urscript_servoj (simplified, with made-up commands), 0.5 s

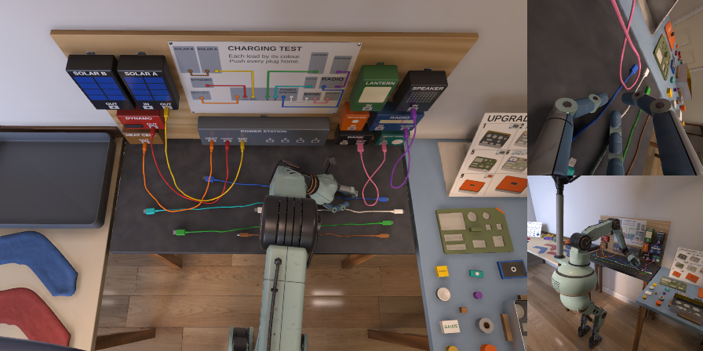R joints 0 59 83 108 -59 26, 540 -200 781, 2 -81 -59, -86 -31 40, 24, tips 0 -20 146, 17 10 147, -17 11 146. Torso joints 263. Base. Camera 172 38 1877, 35 3 -94, 9 -100 1
servoj([-0.0064, 1.0380, 1.4466, 1.8900, -1.0226, 0.4504])
rq_move(211)
set_thumb([0.000, -0.020, 0.146])
set_index([0.017, 0.010, 0.147])
set_middle([-0.017, 0.011, 0.146])
set_torso([0.263])
set_base([0.000, 0.000, 0.0000])

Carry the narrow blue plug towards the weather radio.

servoj([-0.0048, 1.0479, 1.4441, 1.8824, -1.0178, 0.4590])
rq_move(239)
set_thumb([0.000, -0.012, 0.147])
set_index([0.010, 0.006, 0.147])
set_middle([-0.011, 0.007, 0.146])
